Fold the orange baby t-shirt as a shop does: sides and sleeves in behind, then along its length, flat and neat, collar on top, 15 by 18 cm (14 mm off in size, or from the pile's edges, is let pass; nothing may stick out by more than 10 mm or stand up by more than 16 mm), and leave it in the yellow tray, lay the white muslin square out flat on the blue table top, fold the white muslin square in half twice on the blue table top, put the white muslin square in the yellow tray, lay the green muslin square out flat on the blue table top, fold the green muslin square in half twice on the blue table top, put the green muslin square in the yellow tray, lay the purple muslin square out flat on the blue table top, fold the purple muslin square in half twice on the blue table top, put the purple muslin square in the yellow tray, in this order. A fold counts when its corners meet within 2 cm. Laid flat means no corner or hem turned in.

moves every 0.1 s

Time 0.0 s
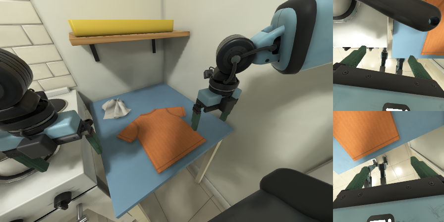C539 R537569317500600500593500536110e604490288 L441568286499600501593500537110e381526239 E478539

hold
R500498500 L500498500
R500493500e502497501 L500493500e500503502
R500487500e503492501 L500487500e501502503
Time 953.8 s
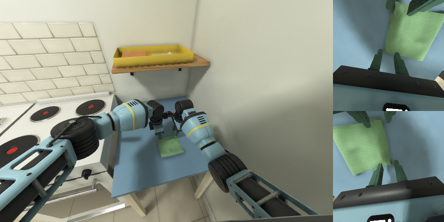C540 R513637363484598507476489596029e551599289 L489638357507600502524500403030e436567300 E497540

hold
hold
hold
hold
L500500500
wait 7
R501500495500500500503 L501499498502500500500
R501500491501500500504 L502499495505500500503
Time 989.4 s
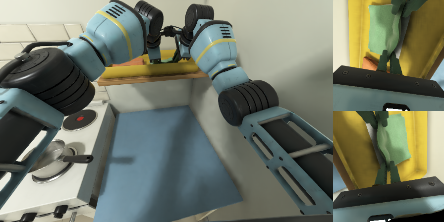C540 R511541400470576558485437576014e549541307 L487541396501577564515563424009e449523298 E497540

R500499500500500500508 L500499501500500500509
L500499500
R501500500499500499500 L500499499499500500500
R501500497498500499500 L501499497
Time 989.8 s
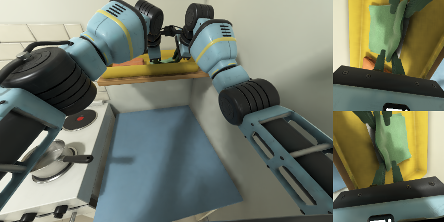C540 R511541400471577557484437576018e549540307 L487541396501577564515563424018e450523298 E497540

R501499494498500500500 L502500494498500500503
R501500493498500500500 L501500493497500499500
R501500493497500499504 L501500493497500499500
R501499492496500499500 L501499493497500499500
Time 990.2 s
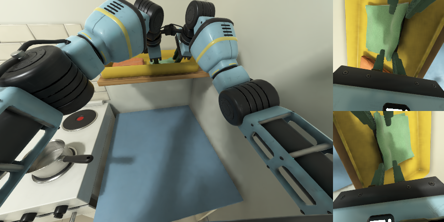C540 R511541397471579555484440578022e549540307 L488541394502579561516560421021e449522298 E497540

R501497493496500499500 L502498492496500499500
R502494493497500499500 L502494493496500499500
R502490494497500500500 L502491494497500500504
R502487494497500500500 L501487494498500500500
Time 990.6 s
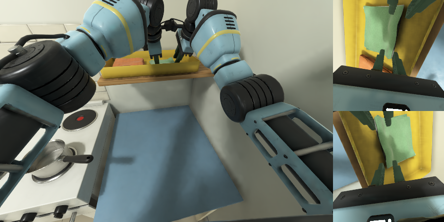C540 R512538394472582550484445582022e549537307 L489538390503582557516555418025e451520297 E497540

R501484494499500500504 L501484494499500500504
R501483493502500500500 L501482494501500500500
R501482494504500500500 L501482494503500501500
R502482494505500501500 L501482493505500501500e482489499
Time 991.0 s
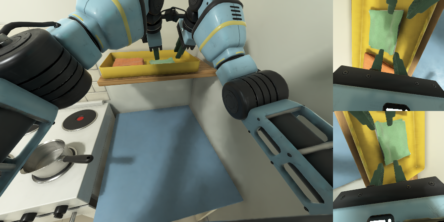C540 R512530391472580553483442580026e549535306 L489530388502581559516558420026e451517296 E497540

R501482493506500501500 L502482493506500501500
R501484493507500502500e501512502 L500484493507499501500
R501483493507500502500 L502483493508500501500
R501485494508500502500 L501485494508500502500
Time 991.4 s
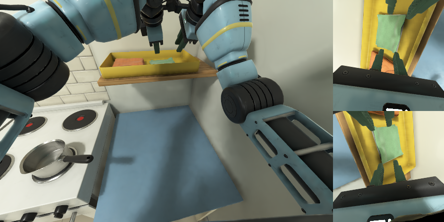C540 R513523388470573561485433573026e550539307 L490523385501574567515566427026e443513295 E497540

R502489495508500501500 L501488494508500502500
R502489496507500501500 L501489495508500502500
R501490496506500501500 L501491496506500501500
R500494497504500501500 L501495497504500500500
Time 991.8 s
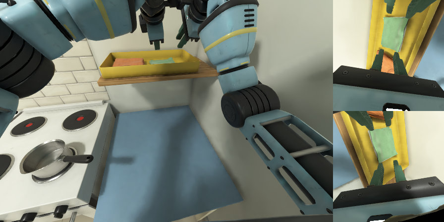C540 R514519386469566568486426566026e552544308 L490519382499567574514574434026e438511294 E497540

R500499499
hold
hold
B499501500
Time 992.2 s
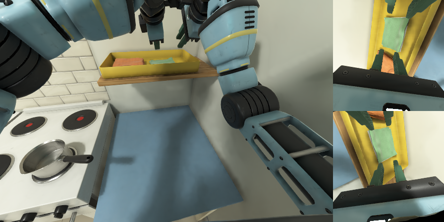C540 R514519386469566568487426566026e552544308 L490519382499566575514574435026e436510294 E497540

B494505503
B483512507
B472519511
L496496495500500500500 B463526515
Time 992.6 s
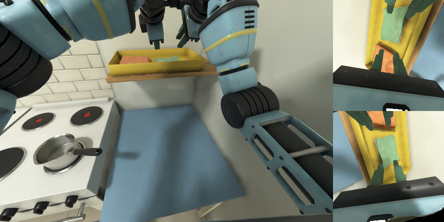C540 R514519386468566568487426566026e554544309 L490519382499566575514574434026e438510296 E497540

L497496495 B458529517
B457529517
B462527516
B470522513
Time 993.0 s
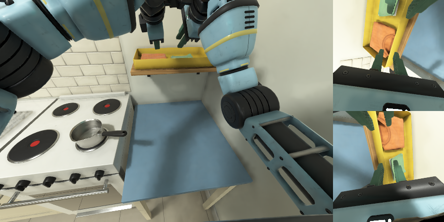C540 R514518386469566568486426566026e553544308 L490518382499566575513574434026e437510295 E497540

B480514508
hold
hold
hold
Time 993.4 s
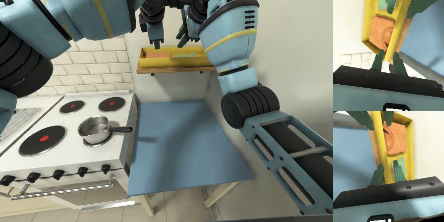C540 R514518386469566568487426565026e552544308 L490518382499566575513574434026e437510295 E497540

hold
hold
hold
hold
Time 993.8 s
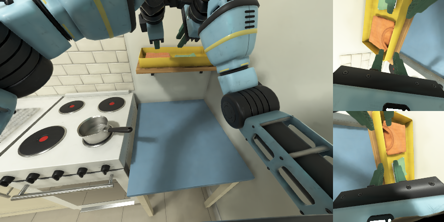C540 R514518386469566568487426565026e552544308 L490518382499566575514574434026e437510294 E497540

hold
hold
hold
R503505495 L496505495
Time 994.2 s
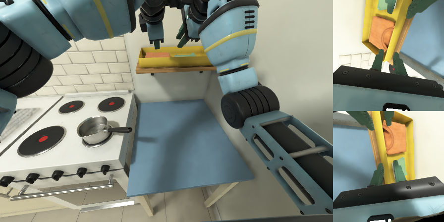C540 R514519386468566568487426566026e552544308 L490519382499566575513574434026e437510294 E497540

R506512491501501500500 L492512491501501500503
R509518489501502500500 L488518488501502500500
R510519487502502500503 L485520486501502500500
R513522484502502500500 L483523483502502500500
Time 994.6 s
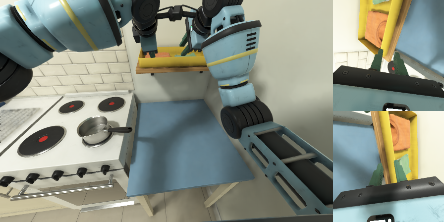C540 R518526380470564571488424564029e555555307 L485526377501565576512576436029e425513294 E497540

R514526482501502500500 L482525481502502500500
R516529480501502500500 L481528480501502500500
R516530479502502501504 L479530479502502501504e463512492
R517532478502503501500 L477532477502503501500e461513489
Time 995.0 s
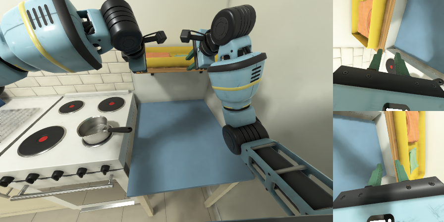C540 R524539371472562574491422562033e561571304 L476539368503562579509578438033e409518292 E497540

R517533477502503500500 L477533476502503500500e462516488
R518533476502503500500 L477533476502503500500
R518534476502502500503 L477534476501503501504
R518532478502502500500 L477531476502503501500
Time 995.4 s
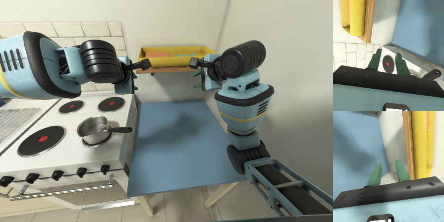C540 R532553361475559577494420559036e568589297 L466553357506559580506580440037e393526286 E497540

R517531478502503500500e513534475 L478531477502502500500
R516530479502503500500e511532474 L480530479502502500500
R515527481501502500503 L481527481502502500500
R514525484501502500500 L483525483501502500500
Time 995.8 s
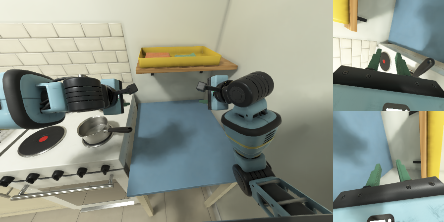C540 R538565353477557579496418557039e573603286 L457565349509556582504582443037e381534279 E497540

R512521485501502500500 L485521485501502500503
R509518487501502500500 L487518487
R507514490501501500500 L490514489501501500500
R505509495 L495508494
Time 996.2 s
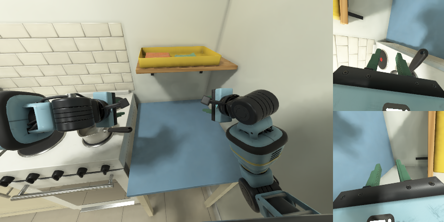C540 R542572348479555581497417556039e578610278 L453572343510555583503583444040e375539273 E497540

hold
hold
hold
L499500500
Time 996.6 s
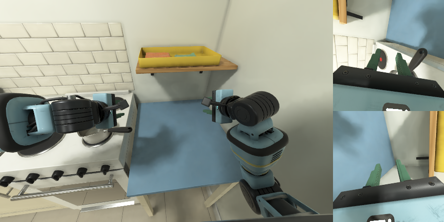C540 R542572348479555581497417556039e578611277 L452572343510555583503583444040e374540273 E497540

hold
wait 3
B500501500
B500503500
B500504500
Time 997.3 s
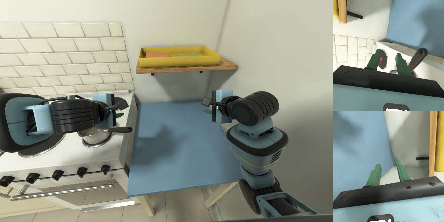C540 R542572348479555581497417556039e578611277 L452572343510555583503583444040e374540273 E497540

B500506500
B500507500
B500509501
B500510501
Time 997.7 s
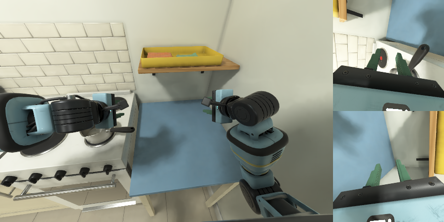C540 R542572348479555581497417556039e578611277 L452572343510555583503583444040e374540273 E497540

B500511501
B500513500
B500514500
B500516501
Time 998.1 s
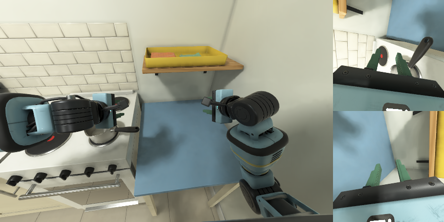C540 R542572348479555581497417556039e578611277 L452572343510555583503583444040e374540273 E497540

B499517501
B499518501
B500519501
B500521501
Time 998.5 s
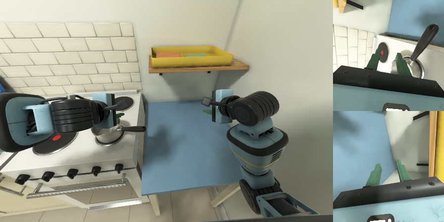C540 R542572348479555581497417556039e578611277 L452572343510555583503583444040e374540273 E497540

B500522501
B500523501
B500525501
B499526501
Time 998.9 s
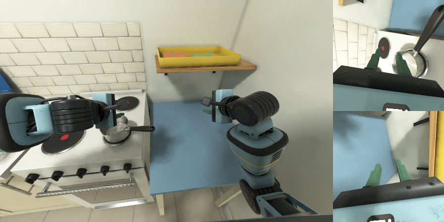C540 R542572348479555581497417556039e577611277 L452572343510555583503583444040e373540273 E497540

B499527501
B500528501
B500529501
B500530502
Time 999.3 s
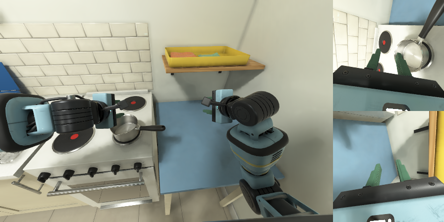C540 R542572348479555581497417556039e578611277 L452572343510555583503583444040e374540273 E497540

B499531502
B499532501
B500533501
B500533502
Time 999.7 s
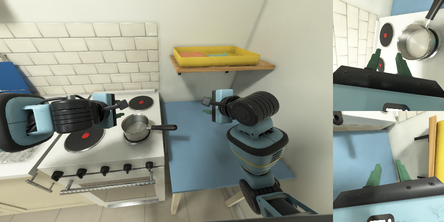C540 R542572348479555581497417556039e578611277 L452572343510555583503583444040e374540273 E497540

B500534502
B499535501
B499537501
B499537502
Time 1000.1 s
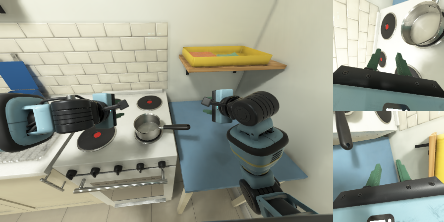C540 R542572348479555581497417556039e578611277 L452572343510555583503583444040e374540273 E497540

B500538502
B500538502
R500500500 B500539502
B499539502
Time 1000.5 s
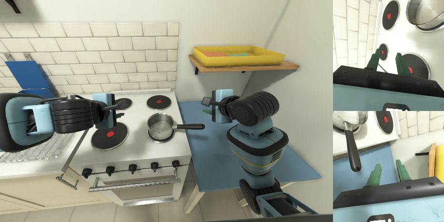C540 R542572348479555581497417556039e578611277 L452572343510555583503583444040e374540272 E497540

B499540502
B499540502
B500541502
B500541501
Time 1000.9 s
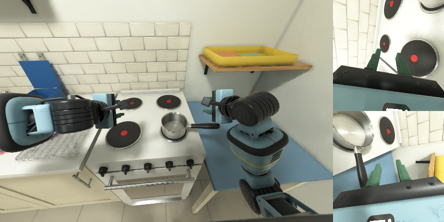C540 R542572348479555581497417556039e578611277 L452572343510555583503583444040e374540273 E497540

B500541501
B499541502
B499542502
B499542502
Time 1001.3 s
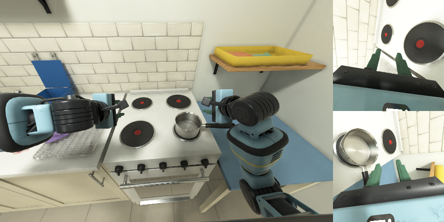C540 R542572348479555581497417556039e576611277 L452572343510555583503583444040e372540272 E497540

B499542502
B500542502
B500542502
B499542502
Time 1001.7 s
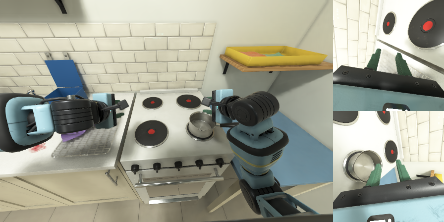C540 R542572348479555581497417556039e578611277 L452572343510555583503583444040e374540273 E497540

B499542502
B500542502
B500541502
B499541502
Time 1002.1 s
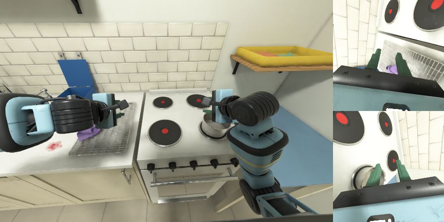C540 R542572348479555581497417556039e578611277 L452572343510555583503583444040e374540273 E497540

B499541502
B499540502
B500540502
B500540501
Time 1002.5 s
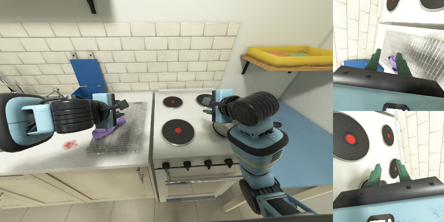C540 R542572348479555581497417556039e576611277 L452572343510555583503583444040e372540273 E497540

B500539501
L500500500 B499538502
B499538502
B499537502
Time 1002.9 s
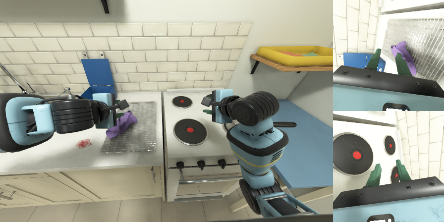C540 R542572348479555581497417556039e578611277 L452572343510555583503583444040e374540273 E497540

B500537502
B500536502
B500535501
B499534501
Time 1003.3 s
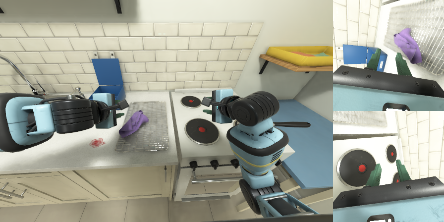C540 R542572347479555581497417556039e578611277 L452572343510555583503583444040e374540273 E497540

B499533501
B499532502
B500532502
B500531501
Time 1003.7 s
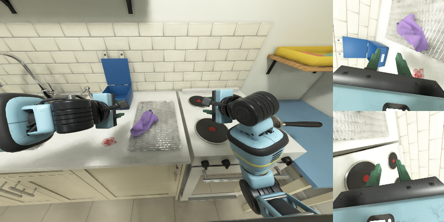C540 R542572348479555581497417556039e578611277 L452572343510555583503583444040e374540273 E497540

B500529501
B500528501
B499527502
B499526501
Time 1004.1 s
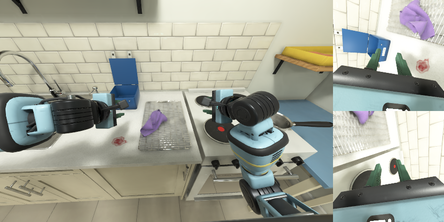C540 R542572348479555581497417556039e577611277 L452572343510555583503583444040e373540272 E497540

B500525501
B500524501
B500523501
B500522501
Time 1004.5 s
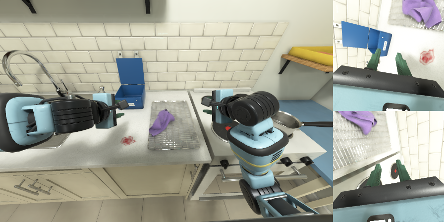C540 R542572347479555581497417556039e578611277 L452572343510555583503583444040e374540273 E497540

B500520501
B499518501
B499517501
B500516501
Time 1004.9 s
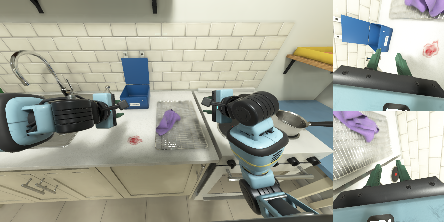C540 R542572348479555581497417556039e578611277 L452572343510555583503583444040e374540273 E497540

B500515501
B500514500
B500512500
B500510500
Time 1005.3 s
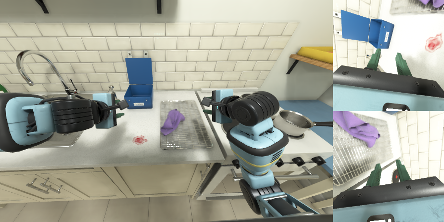C540 R542572348479555581497417556039e579611277 L452572343510555583503583444040e374540273 E497540

B500509501
B500508501
B500507500
B500505500
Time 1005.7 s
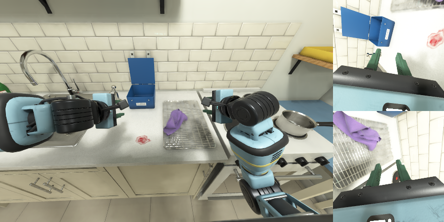C540 R542572348479555581497417556039e578611277 L452572343510555583503583444040e374540273 E497540

B500503500
hold
hold
hold
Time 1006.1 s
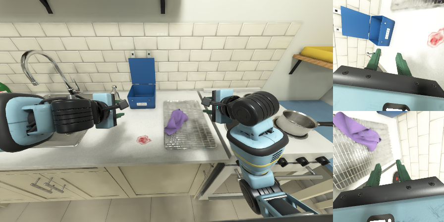C540 R542572348479555581497417556039e578611277 L452572343510555583503583444040e374540273 E497540

hold
hold
hold
R499501501499500501500
R498503501498501503500e501499501
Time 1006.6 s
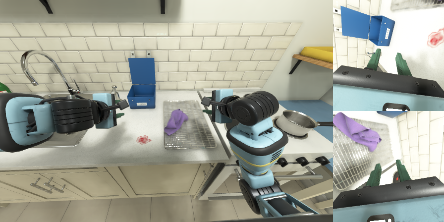C540 R542573348478556580498418557039e578611277 L452572343510555583503583444040e374540273 E497540

R496504502497501505500e503499501
R495505502496502507500e503498501
R495506503494502508500e502498501
R494508503493503510500e503497502
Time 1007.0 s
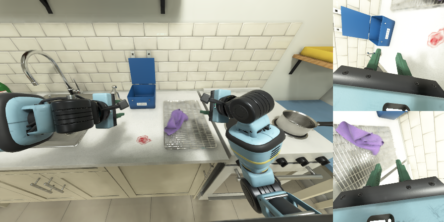C540 R540575349475558577507421561039e579610277 L452572343510555583503583444040e374540273 E497540

R492510504492504511500e504497502
R491511504490505512500e504497503
R491511504489505514500e504496503
R491513503487506516500e505497502
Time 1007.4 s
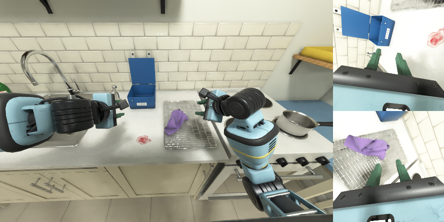C540 R536580351468564569527436572039e581609278 L452572343510555583503583444040e374540273 E497540

R491514503485508516500e506496503
R491514503484509517500e506495503
R491515502482510518500e507495503
R491516502481511518500e507495503
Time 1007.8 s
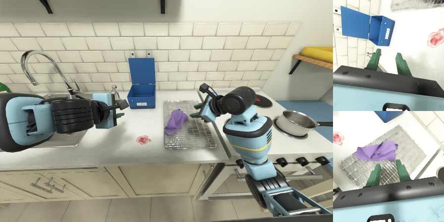C540 R533585352461570559548461579039e583607280 L452572343510555583503583444040e374540273 E497540

R492516501479513518500e507495503
R493515501477514518500e507494504
R494514500476515518500e507494504
R495514500475517518500e508494503
